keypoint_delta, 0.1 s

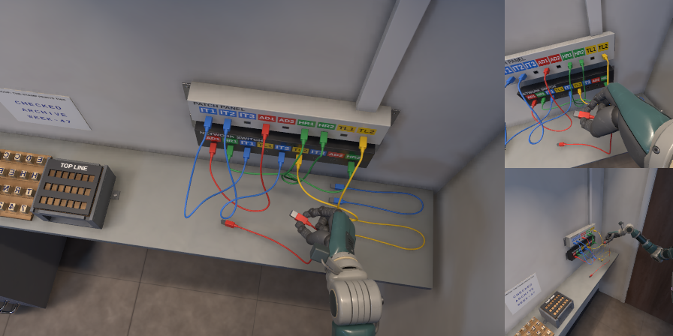R 107 931 270, -58 69 43, 59 0 81, 3, tips 16 33 124, 16 58 125, 7 45 65, -10 43 58, -21 41 53. Base. Camera 2076, 0 93 38, 100 0 0

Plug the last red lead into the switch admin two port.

R515523484518500527518500515t501507498i501494498m500500500r500500499l500500500 B500500500
